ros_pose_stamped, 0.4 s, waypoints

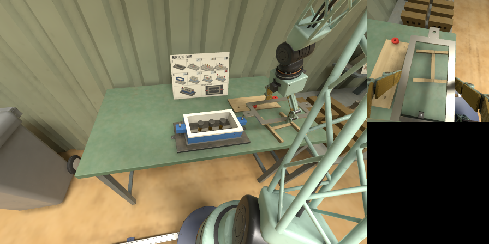R 500 -422 137, 0 -35 -94, -100 1 0, 165. Base. Head -11 48. Camera 57 195 648, 66 -13 -74, -19 -98 0
pose: {position: {x: 0.4997, y: -0.4219, z: 0.1368}, orientation: {x: 0.694, y: -0.698, z: 0.124, w: 0.124}}
gripper: {position: 0.1654}
base: {forward: 0.0000, left: 0.0000, turn_left: 0.000}
head: {pan: -0.193, tilt: 0.837}

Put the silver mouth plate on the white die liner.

pose: {position: {x: 0.5047, y: -0.2725, z: 0.1397}, orientation: {x: 0.691, y: -0.703, z: 0.118, w: 0.123}}
gripper: {position: 0.1535}
base: {forward: 0.0000, left: 0.0001, turn_left: 0.000}
